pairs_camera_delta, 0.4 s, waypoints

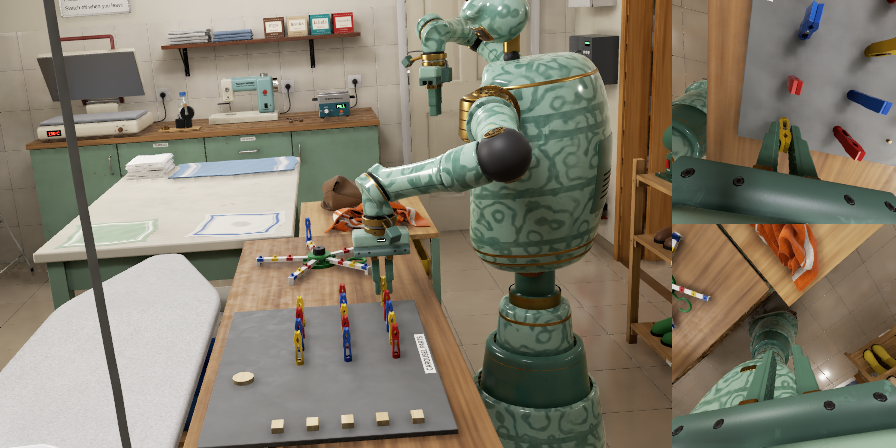R 268 -304 2046, 7 96 27, 44 -27 86, 21. L 96 129 1544, 7 96 25, -100 7 0, 12. Base. Camera 598, -7 -96 -27

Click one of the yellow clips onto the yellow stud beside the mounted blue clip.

R: position x=+0 y=+0 z=+0 | L: position x=-116 y=-46 z=+86 rotation rx=+0.0 ry=+1.0 rz=+0.6 grip=-12 | base forward=+0 left=+0 turn_left=+0.0
